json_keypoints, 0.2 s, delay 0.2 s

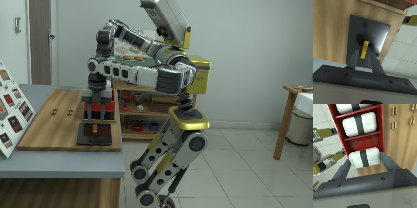R 382 -16 156, 0 -1 -100, 100 -3 0, 87. L 413 303 92, 0 0 -100, -100 3 0, 36. Base. Camera 439 1413 537, -22 -92 -32, -98 20 10
{"right": {"points": [381.9, -15.3, 275.9, 328.3, -14.6, 155.9, 435.4, -17.8, 155.9]}, "left": {"points": [412.3, 303.6, 212.0, 384.9, 304.1, 91.9, 440.6, 302.4, 92.1]}, "base": [0.0, 0.0, 0.000]}

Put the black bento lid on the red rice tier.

{"right": {"points": [386.1, 10.3, 274.6, 333.7, 12.6, 154.4, 439.6, 7.5, 154.9]}, "left": {"points": [412.7, 305.4, 211.7, 385.4, 306.1, 91.6, 441.1, 304.5, 91.8]}}
